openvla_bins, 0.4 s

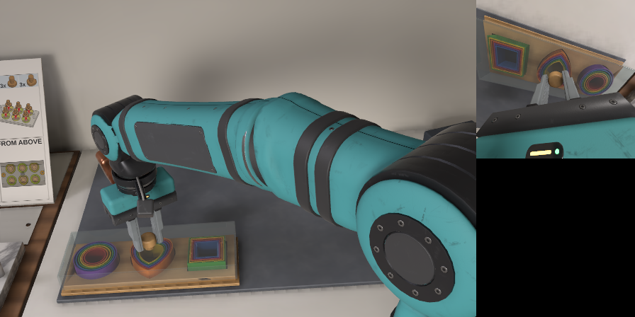R -155 139 975, 6 82 57, -85 34 -40, 27. Camera 734, -6 -82 -57

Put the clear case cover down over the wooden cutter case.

128 130 130 128 128 128 38
